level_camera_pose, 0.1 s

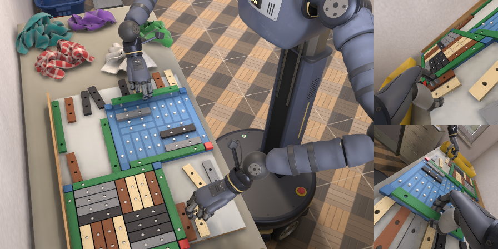R -147 1019 1088, 1 100 -3, 31 -3 -95, 19, tips 15 29 124, 24 63 125, 6 63 125, -10 43 56, -22 42 51. L 42 1021 609, -16 99 -5, 94 17 30, 36, tips 15 -21 125, 24 -72 125, 6 -72 125, -10 -40 66, -21 -39 59. Base. Camera 1810, 0 74 68, 100 0 0
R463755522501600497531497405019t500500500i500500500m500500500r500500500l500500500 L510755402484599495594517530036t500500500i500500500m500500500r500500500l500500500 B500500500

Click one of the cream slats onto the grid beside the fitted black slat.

R463755522501600498531497405005t501521493i499493498m499489495l501499500 Lr500500499
